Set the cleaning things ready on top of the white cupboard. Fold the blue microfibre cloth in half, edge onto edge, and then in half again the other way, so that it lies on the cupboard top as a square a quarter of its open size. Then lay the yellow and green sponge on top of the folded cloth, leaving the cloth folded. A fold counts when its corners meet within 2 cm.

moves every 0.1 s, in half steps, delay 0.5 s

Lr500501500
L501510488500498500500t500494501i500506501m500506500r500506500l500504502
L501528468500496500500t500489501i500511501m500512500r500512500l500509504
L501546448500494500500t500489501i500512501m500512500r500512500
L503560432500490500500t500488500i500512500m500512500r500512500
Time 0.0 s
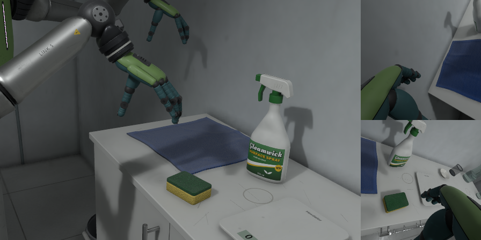C520 R487570454499600500600501494096t515488623i521606624m504606625r487607622l472604602e404563411 L493551585500600499400500507096t515512623i521394624m504394625r487393622l472396602e424543647

L504568422500490500500t500488500i500511500m500512500r500512500l501505503
L504570420500490500500t500488500i500511500m500512500r500512500l501510503
L504572418500488500500t500488500i500511500m500512500r500512500l501515502
L504572416500488498500t500489500i500511500m500512500r500512500l500515501
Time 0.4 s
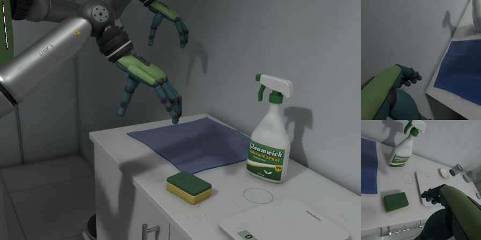C520 R487570454499600500600501494096t515488623i521606624m504606625r487607622l472604602e404563411 L493556578500600499400500505082t515502624i521405626m504405625r487404622l472403606e426546644

L502572418500488498500t500490500i500512500m500512500r500512500l500512500
L502572418500488500500t500491500i500506500m500505500r500505500l500506500
L504572418500488500500t500496500i500506500m500505500r500505500l500505500
L504572418500488500500t500497500m500503500l500504500e517534427
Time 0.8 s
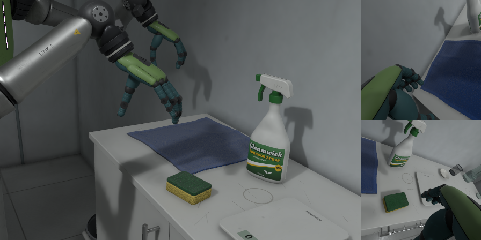C520 R487570454499600500600501494096t515488623i521606624m504606625r487607622l472604602e404563411 L494572561499600499400499496053t515488624i521420626m504419625r488419622l473415609e434556631

L504572422500490500500t500499500i500502500m500501500
L503568428500492498500t501491498i500506499m500503499l500502500
L502566436t500498500i500500499m500501500
L501556450500498500500i500499500
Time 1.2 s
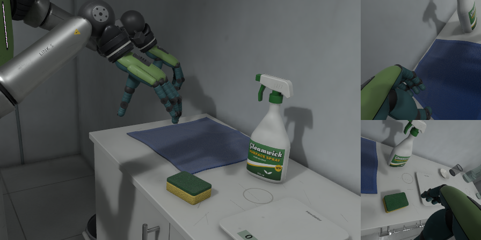C520 R487570454499600500600501494096t515488623i521606624m504606625r487607622l472604602e404563411 L495587543500600500401499487032t515477625i521430626m504430625r488430622l473427609e440566616

L502544464
L501532474
L501518486
L501508494
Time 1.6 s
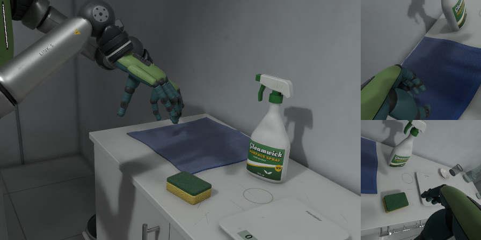C520 R487570454499600500600501494096t515488623i521606624m504606625r487607622l472604602e404563411 L495603527500600500402500481022t516471624i521435625m504433625r488432622l473430609e441573601

hold
hold
hold
L500506502t500502500i500498500m500498500r500498500l500498500
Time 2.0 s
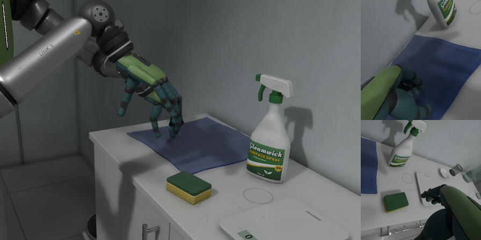C520 R487570454499600500600501494096t515488623i521606624m504606625r487607622l472604602e404563411 L496610521500600500402500481026t515474624i521433625m504433625r488432622l472430609e441576596

L500514502
L500518500
L500518500
L500518500
L500516500
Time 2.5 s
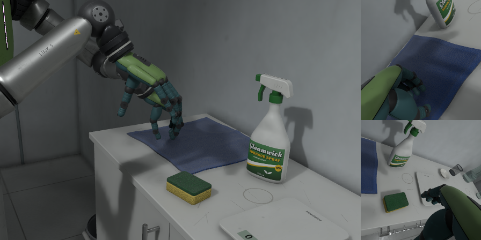C520 R487570454499600500600501494096t515488623i521606624m504606625r487607622l472604602e404563411 L496611521500600500402500481027t515474625i521432626m504432625r488432622l472430609e441576596

L498512500
L498508500
L500506500
L500506500
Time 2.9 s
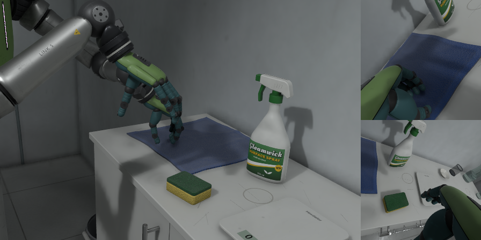C520 R487570454499600500600501494096t515488623i521606624m504606625r487607622l472604602e404563411 L496615521500600500402500481030t515476625i521431626m504431625r488430622l472428609e439578596

L491506493
L475504485
L460504476
L449506469
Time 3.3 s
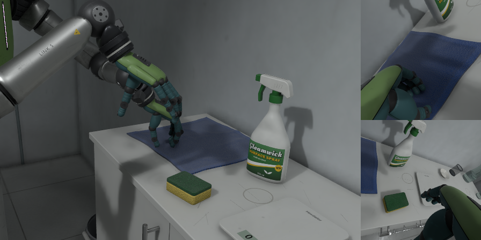C520 R487570454499600500600501494096t515488623i521606624m504606625r487607622l472604602e404563411 L495617521500600500402500481030t515476625i521431626m504431625r488430622l472428609e439579596

L445508466
L447508469
L454506473
L464506478t500502500i500501500
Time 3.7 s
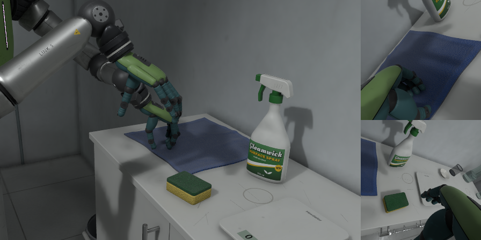C520 R487570454499600500600501494096t515488623i521606624m504606625r487607622l472604602e404563411 L491618518500600500402500481030t515475624i521430626m504431625r488430622l472428609e438580594

L477506488
L488506495t500503501
hold
hold
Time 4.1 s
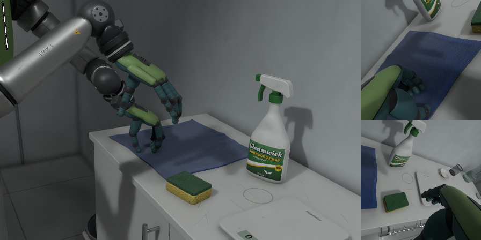C520 R487570454499600500600501494096t515488623i521606624m504606625r487607622l472604602e404563411 L481618512500600500402500481029t515474624i521430626m504430625r488430622l472428609e436583590

R500502504 L500504502
R492508521500494500500t500506501i500494501m500494500r500494500l500496502 L502494504500498500500t500506500i500498500m500498500r500498500l500498500
R484514543500486500500t500511501i500489501m500488500r500488500l500491504 L503482506500496500500m500497500
R476522562500478500500t500511501i500488501m500488500r500488500 L507466511500494500500r500498500l500498500
